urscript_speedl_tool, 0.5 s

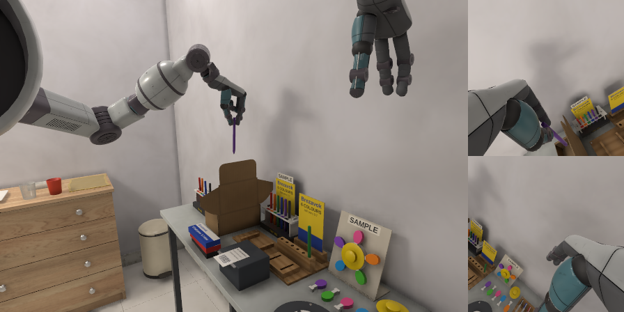R 253 -4 511, 0 100 0, 76 0 65, 119, tips 21 -14 152, 30 130 154, 6 130 155. L -2 93 1048, 2 100 1, -87 2 -50, 0, tips 21 -44 153, 24 -69 155, 9 -55 79. Base. Camera 542, -1 21 98, 100 4 0

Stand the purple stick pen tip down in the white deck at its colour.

speedl(in_tool([0.000, 0.000, 0.000, 0.00, 0.00, 0.00]), a=5) # right
rq_move(0) # right
set_thumb([0.000, 0.000, 0.000]) # right
set_index([0.000, 0.000, 0.000]) # right
set_middle([0.000, 0.000, 0.000]) # right
speedl(in_tool([-0.212, 0.034, 0.092, 0.01, 0.00, 0.00]), a=5) # left
rq_move(254) # left
set_thumb([0.000, 0.000, 0.000]) # left
set_index([0.000, 0.000, 0.000]) # left
set_middle([0.000, 0.000, 0.000]) # left
set_base([0.000, 0.000, 0.000])
